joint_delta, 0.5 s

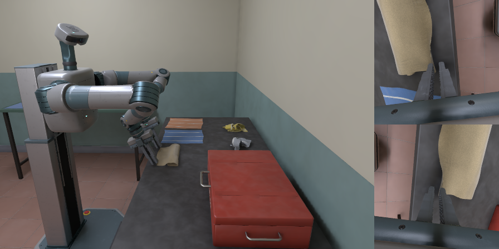R joints 97 17 -127 137 -135 75 42, 461 -66 21, 42 5 -91, 91 0 42, 12. L joints 92 34 -125 143 -141 78 30, 453 148 20, 42 -5 -91, -91 0 -42, 12. Torso joints 658. Base. Camera 685 -1274 625, -4 95 -31, 100 4 -1

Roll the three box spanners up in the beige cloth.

R598540539444748364329518 L611521540443776389356518 B500500500
